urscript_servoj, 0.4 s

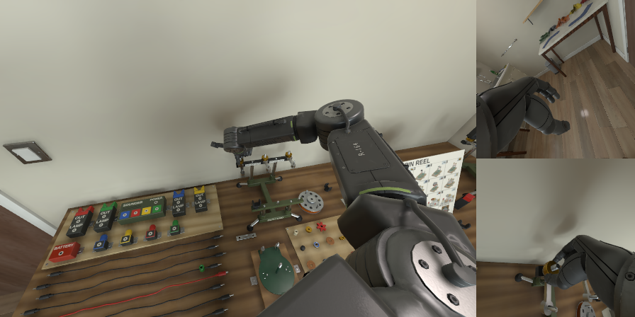R joints 92 46 -117 89 53 -72 108, 592 -326 1022, 0 0 -100, 63 -78 0, 13, tips 12 22 104, 12 56 105, 6 38 53, -8 35 48, -18 34 44. L joints 109 71 -127 61 67 -74 91, 469 686 1109, -1 0 -100, 8 -100 0, 44, tips 12 -11 105, 20 -67 105, 6 -68 105, -8 -34 55, -18 -33 50. Torso joints 867. Base. Head -30 43. Camera 126 -40 1542, 63 -37 -68, -51 -86 0
servoj([1.6076, 0.8059, -2.0366, 1.5485, 0.9205, -1.2524, 1.8888]) # right
rq_move(215) # right
set_thumb([0.012, 0.022, 0.104]) # right
set_index([0.012, 0.056, 0.105]) # right
set_middle([0.006, 0.038, 0.053]) # right
set_ring([-0.008, 0.035, 0.048]) # right
set_little([-0.018, 0.034, 0.044]) # right
servoj([1.8944, 1.2331, -2.2186, 1.0618, 1.1645, -1.2893, 1.5903]) # left
rq_move(115) # left
set_thumb([0.012, -0.011, 0.105]) # left
set_index([0.020, -0.067, 0.105]) # left
set_middle([0.006, -0.068, 0.105]) # left
set_ring([-0.008, -0.034, 0.055]) # left
set_little([-0.018, -0.033, 0.050]) # left
set_torso([0.867])
set_base([0.000, 0.000, 0.0000])
set_head([-0.5307, 0.7517])

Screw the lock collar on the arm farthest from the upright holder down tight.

servoj([1.5978, 0.7729, -2.0229, 1.5191, 0.9489, -1.3230, 1.9522]) # right
rq_move(255) # right
set_thumb([0.016, 0.040, 0.099]) # right
set_index([0.015, 0.039, 0.100]) # right
set_little([-0.018, 0.035, 0.043]) # right
servoj([1.8944, 1.2341, -2.2184, 1.0612, 1.1652, -1.2884, 1.5889]) # left
set_base([0.000, 0.000, -0.0001])
set_head([-0.5296, 0.7517])
